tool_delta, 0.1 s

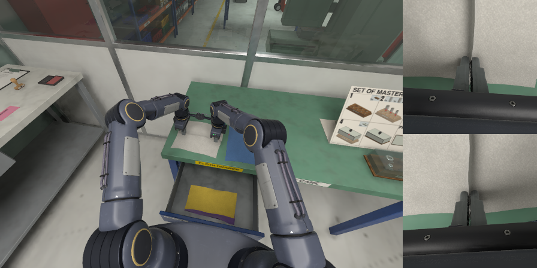R 80 723 565, 0 100 1, 27 -1 96, 2. L -97 723 616, 0 100 1, -27 1 -96, 2. Base. Head 10 50. Camera 1586, 0 77 64, 100 0 0

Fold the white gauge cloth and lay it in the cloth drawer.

R499499505500500500501 L500502505499500500501 B500500500
